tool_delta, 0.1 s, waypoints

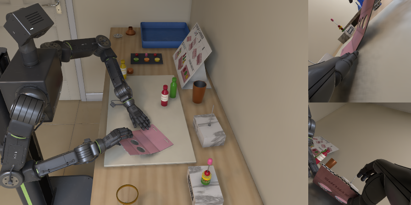R -97 911 905, 69 58 44, 49 -81 31, 47, tips 12 8 104, 18 69 105, 3 68 105, -10 69 102, -23 70 92. L -61 1031 1114, 16 98 -10, -62 18 77, 31, tips 47 -87 62, 22 -126 74, 3 -135 77, -16 -126 76, -33 -103 71. Base. Camera 1009, 2 61 79, 100 -3 0

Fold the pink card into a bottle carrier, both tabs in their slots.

R498555500503494505498t501503501i500500499m500500500r500501500 L502502509493501500484t500500500i500507509m501510512r501507509l500500500 B500500500
